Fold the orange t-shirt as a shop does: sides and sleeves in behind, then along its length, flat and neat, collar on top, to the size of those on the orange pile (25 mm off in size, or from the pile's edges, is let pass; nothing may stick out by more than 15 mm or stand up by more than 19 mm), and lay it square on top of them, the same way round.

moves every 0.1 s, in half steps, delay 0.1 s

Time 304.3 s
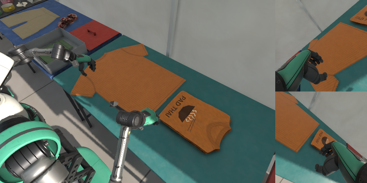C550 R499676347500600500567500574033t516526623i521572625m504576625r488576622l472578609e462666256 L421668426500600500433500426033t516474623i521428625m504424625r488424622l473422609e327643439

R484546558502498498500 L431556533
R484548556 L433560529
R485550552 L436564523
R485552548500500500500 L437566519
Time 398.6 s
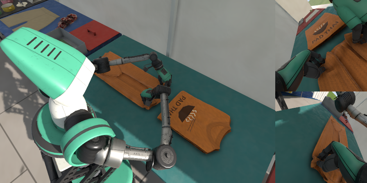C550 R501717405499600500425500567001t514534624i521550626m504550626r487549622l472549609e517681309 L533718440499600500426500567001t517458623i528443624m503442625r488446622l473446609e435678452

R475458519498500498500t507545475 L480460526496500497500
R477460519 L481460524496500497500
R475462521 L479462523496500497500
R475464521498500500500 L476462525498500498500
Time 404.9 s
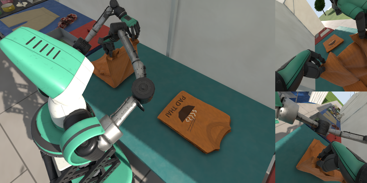C550 R449654448500600500425500567001t514534624i521550626m503550626r487549622l472549609e499636362 L486654487520597483428526564001t518458623i529443625m504442626r488446622l473446609e404658474

R516498486 L518498484 B498508503
R518498484 L519498482 B498509503
R521500483500502500500 L521498481 B498510503
R523500481 L525500479500502500500 B497512504
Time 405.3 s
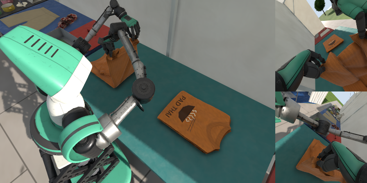C550 R449654448500600500425500566001t514534624i521550626m503550626r487549622l472549609e500637362 L486654487519597483428526564001t518458623i529443625m504442626r488446622l473446609e403658475

R525498479500502500500 L527498478e515494496 B497513504
R523498479 L527498478500502500500e515492496 B497513504
R525500477500502500500 L528498476500502498500 B497514505
R530500474 L532500474 B497515505
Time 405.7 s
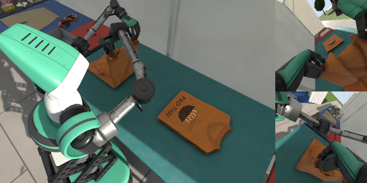C550 R449654448500600501425500567001t514534624i521550626m503550626r487549622l472549609e499638362 L486654487519597483428526564001t518458623i529443625m504442626r488446622l473446609e401657478

R530500474500502500500e520498472 L534500472500502500500 B497516505
R530498474498502500500 L534498472500502500500 B496516505
R532498472 L534498470 B496516506
R532500470500504500500 L535498468500502498500 B496517506
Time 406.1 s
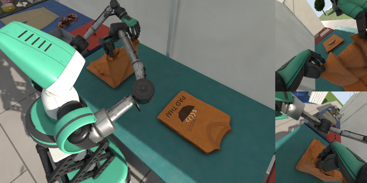C550 R450654448500600500425500566001t514534624i521550626m503550626r487549622l472549609e499638362 L486654488519597483428526564001t518458623i529443625m504442626r488446622l473446609e399657481

R532498470 L537498467 B496517506
R534500472 L539500469500504500500 B496518506
R534500470498502500500 L539498469 B496517506
R535500468 L539498467 B496518506
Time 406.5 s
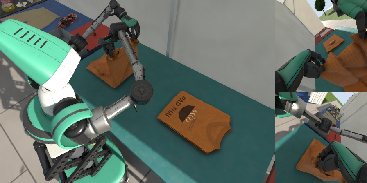C550 R449654448500600501425500567001t514534624i521550626m503550626r487549622l472549609e497640363 L486654487520597483428526564001t518458623i529443625m504442626r488446622l473446609e397657483

R534498470500502500500 L539500467500502500500 B496518506
R532498470500502500500 L537498467 B496518506
R532498472 L536498471500502498500 B496517506
R534500470500502500500e515502464 L536498471500502498500 B496517506
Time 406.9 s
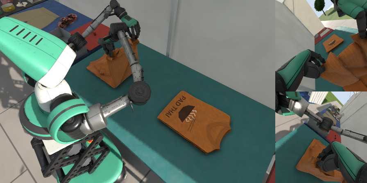C550 R449654448500600501425500567001t514534624i521550626m503550626r487549622l472549609e495642363 L486654487519597483428526564001t518458623i529443625m504442626r488446622l473446609e395655485

R534500470500504500500 L537500469 B496517506
R532498472 L537500469500502500500 B496517506
R530498474 L534498470500502500500 B496516506
R528498474498502500500 L532496472 B496516505
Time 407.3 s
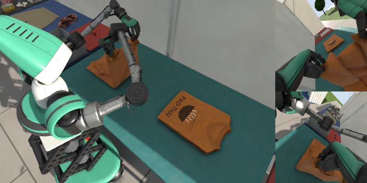C550 R450654448500600501426500567001t514534624i521550626m503550626r487549622l472549609e493643363 L486654487520597483428526564001t518458623i529443625m504442626r488446622l473446609e394654486

R530500474 L532498474500502500500 B497515505
R528498476500502500500 L530498474 B497514505
R525500477 L527500478500502498500 B497513505
R525500479500502500500 L527500480 B497513504
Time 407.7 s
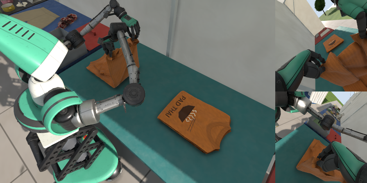C550 R449654448500600500425500566001t514534624i521550626m503550626r487549622l472549609e490645363 L485654488519597483428526564001t518458623i529442625m504442626r488446622l473446609e392652487

R521498481 L525498479500502500500 B497512504
R519498482 L523498481500502500500 B498510503
R516500484500502500500 L521500483 B498509503
R518500484 L518498484 B498508503
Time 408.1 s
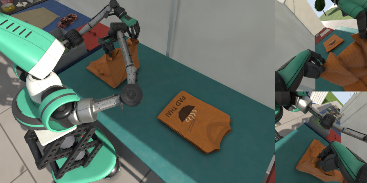C550 R449654448500600500425500566001t514534624i521550626m503550626r487549622l472549609e487646363 L485654488520596482428526564001t518458623i529442625m504442626r488446622l473446609e391650486

R516500488 L516500488 B498508503
R510498489e502494486 L512498489 B499506502
R507498491 L509498491500502500500 B499505501
R507500493 L507498493 B499504501
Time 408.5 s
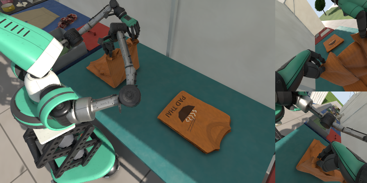C550 R449654448500600501425500566001t514534624i521550626m503550626r487549622l472549609e485646363 L485654488520596483428526564001t518458623i529442625m504442626r488446622l473446609e391649486

R505500495 L507498493
R502498498
hold
hold
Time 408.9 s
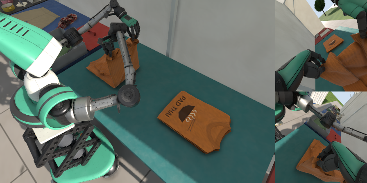C550 R449654448500600500425500566001t514534624i521550626m503550626r487549622l472549609e485646362 L485654488520597483428526564001t518458623i529442625m504442626r488446622l473446609e391648485

hold
hold
hold
hold
hold
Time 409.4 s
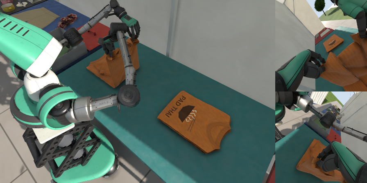C550 R449654448500600500425500566001t514534624i521550626m503550626r487549622l472549609e485646362 L486654488520597483428526564001t518458623i529442625m504442626r488446622l473446609e391648485

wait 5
Le495494503
Le489484509
Le486478510
Le486476510
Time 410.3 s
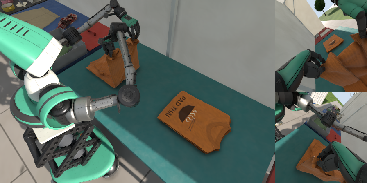C550 R449654448500600500425500566001t514534624i521550626m503550626r487549622l472549609e485646362 L486654488519597483428526564001t518458623i529442625m504442626r488446622l473446609e390646486

Le487476508
Le487474506
Le487474504
Le490474503
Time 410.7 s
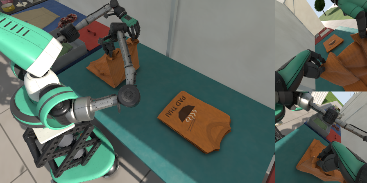C550 R449654448500600501425500566001t514534624i521550626m503550626r487549622l472549609e485646362 L486654488519597483428526564001t518458623i529442625m504442626r488446622l473446609e387641488

Le492474501
Le492474499
hold
Le498486498
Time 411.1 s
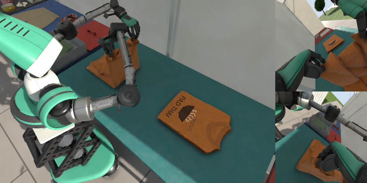C550 R449654448500600500425500566001t514534624i521550626m503550626r487549622l472549609e485646363 L486654488519597483428526564001t518458623i529442625m504442626r488446622l473446609e385636488

hold
hold
hold
hold
hold
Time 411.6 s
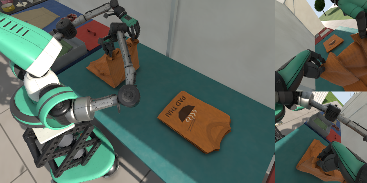C550 R449654448500600500425500566001t514534624i521550626m503550626r487549622l472549609e485646362 L486654488519597483428526564001t518458623i529442625m504442626r488446622l473446609e385634488

R498502502 L496500501
R486514512498500498500 L484514512498500498500
R470528524497500495500 L470528524
R461536533495500495500 L463538533498500498500
R461538535495500495500 L461538533496500497500
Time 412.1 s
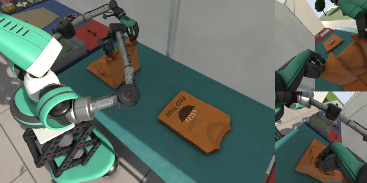C550 R447657450502600499425501566001t514534624i521550626m503550626r487549622l472549609e484646365 L483657490520596482428527564001t518458623i529442625m504442626r488446622l473446609e381636491

R463538533495500495500 L461538531
R465538532495500493500 L462538529498500498500
R465538533497500494500 L462538529498500498500
R463538533497500495500 L461538531496500497500e461518521
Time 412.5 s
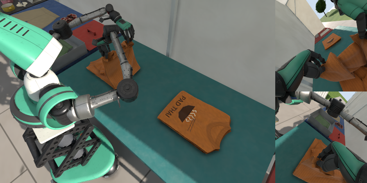C550 R440665457505600495425507566001t514534624i521550626m503550626r487549622l472549609e482647373 L475665496522596481429529564001t518458623i529442625m504442626r488446622l473446609e372641498

R463538533495500495500 L463538531
R463538531495500495500e485496536 L464538529498500498500
R463538533497500495500 L462538529498500498500
R465538533497502494500 L461538531496500497500
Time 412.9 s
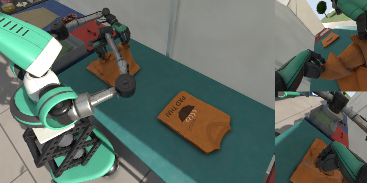C550 R432673463509599492425512566001t514534624i521550626m503550626r487549622l472549609e479648381 L468673502523595479429531563001t518458623i529442625m504442626r488446622l473446609e364646502

R463536533497500494500 L463538531496500497500
R466536530497500495500 L466536530498500498500
R477522519496500497500 L477520519
L489508505
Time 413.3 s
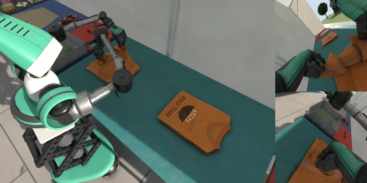C550 R425680470512599489426517565001t514534624i521550626m503550626r487549622l472549609e475648389 L461680509526594478429534562001t518458623i529442625m504442626r488446622l473446609e357651504

hold
R501500496502500500500
L500498500
hold
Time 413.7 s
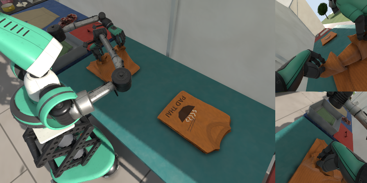C550 R424681471513598488426517565001t514534624i521550626m503550626r487549622l472549609e474648390 L459682509525594478430534562001t518458623i529442625m504442626r488446622l473446609e356651505

hold
R500498500
hold
R498500502 L498502502
R486514510498500498500 L488514511498500498500e494502503
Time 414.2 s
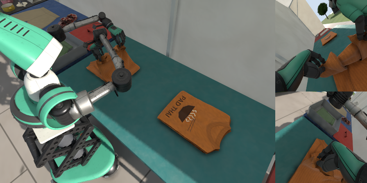C550 R424681471513599489426517565001t514534624i521550626m503550626r487549622l472549609e474649390 L459681510525594478430534562001t518458623i529442625m504442626r488446622l473446609e356651505

R477530521497500495500 L477528519
R470538526495500495500 L470538526498500498500
R470540528497500495500 L470540526496500497500e483532504
R470538526497500495500 L470538526
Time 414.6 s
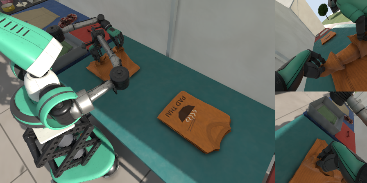C550 R420687475515598486427521565001t514534624i521550626m503550626r487549622l472549609e471649394 L455687514527593477430536562001t518458623i529442625m504442626r488446622l473446609e354653505

R470538526497500495500 L470538524498500498500
R470536526497500495500 L470536526498500498500
R470538526497500495500 L470538526498500498500
R472538526497500494500e468502530 L470538526498500498500
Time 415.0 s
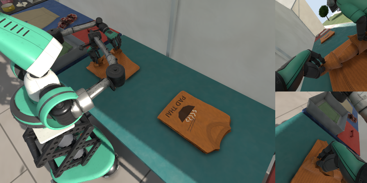C550 R414695480518597483427525564001t515534624i521550626m503550626r487549622l472549609e466651401 L449695519528593475431538561001t518458623i529442625m504442626r488446622l473446609e350659506

R472538526497500494500 L470538524498500498500
R470536526497500495500 L470538524498500498500
R470540526497500495500 L470538524498500498500e494528497
R472538526497500495500 L470538526498500498500
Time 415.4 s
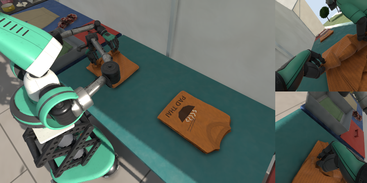C550 R408703485521596480428529563001t515534624i521550626m503550626r487549622l472549609e458653408 L443703524530592474431540561001t518458623i529442625m504442626r488446622l473446609e348662506

R472538526497500495500 L470538526498500498500
R470538526499500496500 L470538526498500498500
R472534524499500496500 L473536522498502498500
R482522516 L484522514
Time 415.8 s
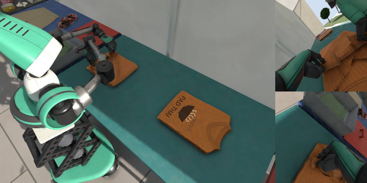C550 R403711491525594478429533563001t515534624i521550626m503550626r487549622l472549609e450656413 L438711529532591472432542560001t518458623i529442625m504442626r488446622l473446609e347667505

hold
hold
hold
hold
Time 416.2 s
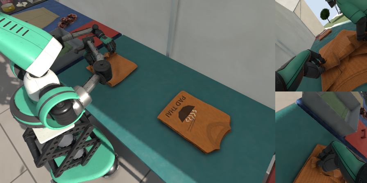C550 R401712492525594478430534562001t515534624i521550626m503550626r487549622l472549609e446657415 L436713530532591472433542561001t518458623i529442625m504442626r488446622l473446609e348668504

hold
R509486491 L509484491
R521470481502500502500 L519470482500498502500
R530458472503500505500 L530456474502498502500
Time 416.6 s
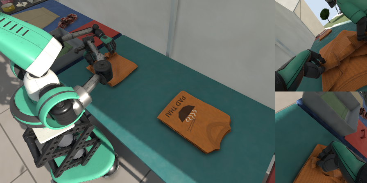C550 R402711491525594478430534563001t515534624i521550626m503550626r487549622l472549609e447657415 L437711530532591472433542561001t518458623i529442625m504442626r488446622l473446609e348668505

R535454468505500505500t507545475e553480467 L533452468502500502500
R537448465505500505500e556476461 L539446465502500502500
R542444461505500507500 L541444463502500502500
R546440458505500507500 L548440458504500503500
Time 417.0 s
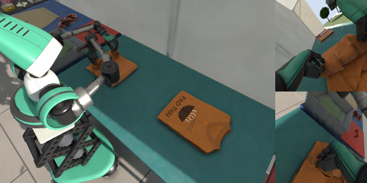C550 R409701485522596482428528564001t515534624i521550626m502550626r487549622l472549609e457653408 L444701523530592473431540561001t518458623i529442625m504442626r488446622l473446609e348665505

R551438455505500507500 L551436455504500503500
R553436451505500509500t507545475 L553434451503500505500
R556434449505500509500 L556432449
R558434447505500509500e545484436 L558434449503498505500e539462493
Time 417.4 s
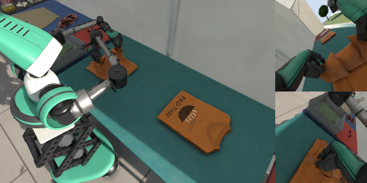C550 R419689476516598486427522565001t515535624i521550626m502550626r487549622l472549609e469650398 L454689514527593476430536562001t518458623i529442625m504442626r488446622l473446609e352660505

R558436446507500507500e542484433 L560436448e544460492
R558436446507500509500e538488433 L560436448504500503500
R558440444507500509500 L560440448503500505500
R560442446505500509500 L560440450505500505500
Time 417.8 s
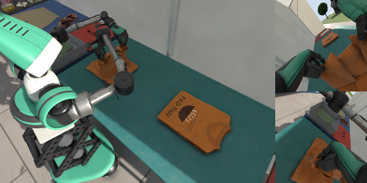C550 R431676465511599491426514566001t515535624i521551626m502551627r487549622l472549609e478648384 L466676504525594478429533562001t518458623i529442625m504442626r488446622l473446609e361653503

R558446447505500509500 L560444450
R553450451505500507500 L555448451504500503500
R551452453505500507500i496473485 L553452455504500503500
R547458456505500507500 L548458458504500503500
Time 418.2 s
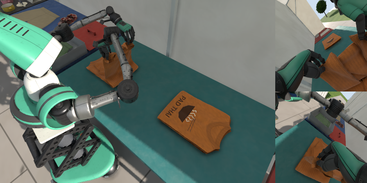C550 R443665455506600496426507566001t515535624i521551626m502551627r487549622l472549609e483648371 L478665494521596480428529563001t518458623i529442625m504442626r488446622l473446609e373646498

R542462459505500507500e510494455 L544462462
R537468465503500505500 L539468467502500502500e546472462
R530472470503500505500m503484491 L532472472
R519482482 L519482482502498500500
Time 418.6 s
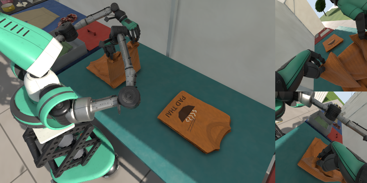C550 R451658447501600499425501567001t515535624i522551626m502551627r487549622l472549609e485647362 L487658486519596482428527564001t518458623i529442625m504442626r488446622l473446609e384641490

hold
L500498502
hold
hold
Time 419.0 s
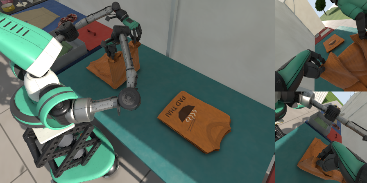C550 R452657446500600500425500566001t515535624i522551626m504551627r487549622l472549609e485647359 L488657485520596482427526563001t518458623i529442625m504442626r488446622l473446609e386639488

hold
hold
hold
hold
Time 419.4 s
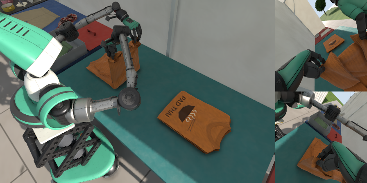C550 R452657446500600500425500567001t515535624i522551626m504551627r487549622l472549609e485647360 L488657485520596482427527563001t518458623i529442625m504442626r488446622l473446609e387639488

hold
hold
hold
hold
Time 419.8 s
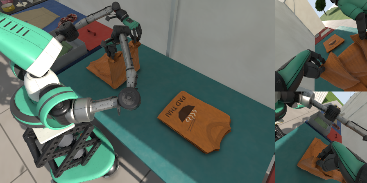C550 R452657446500600500425500567001t515535624i522551626m504551627r487549622l472549609e485647360 L488657485520596482427527563001t518458623i529442625m504442626r488446622l473446609e387639488

hold
hold
hold
hold
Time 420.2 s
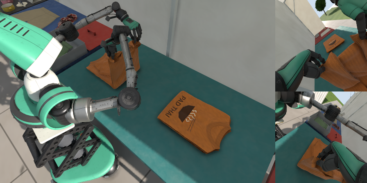C550 R452657446500600500425500567001t515535624i522551626m504551627r487549622l472549609e485647360 L488657485520596482427527563001t518458623i529442625m504442626r488446622l473446609e387639488

hold
hold
R491508507498500498500 L491508507
R484518514 L484518514
R477528521496500497500 L475526521498502498500
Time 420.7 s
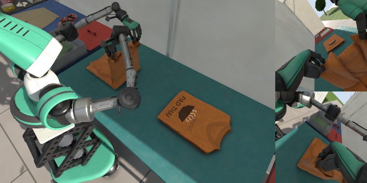C550 R452658447501600499425501566001t515535624i522551626m504551627r487549622l472549609e485647360 L487658486520596482427526563001t518458623i529442625m504442626r488446622l473446609e386639488

R475530523497500495500 L473530522
R470532524497500495500 L470532524
R468534526497500495500 L470534524498500498500
R466538530495500495500 L466536528
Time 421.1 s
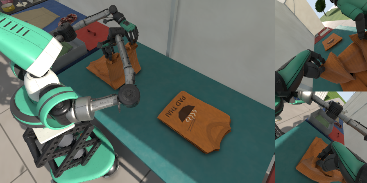C550 R446664451504600497425505566001t515535624i522551626m504551627r487549622l472549609e484648365 L482664490521596481428528564001t518458623i529442625m504442626r488446622l473446609e380643494

R465540532495500493500 L463542531498500498500e458522526
R463544535495500493500 L461544533496500497500e458522524
R461546535497500494500 L461546533496500497500
R459546537497500495500e484502542 L459544533496502497500
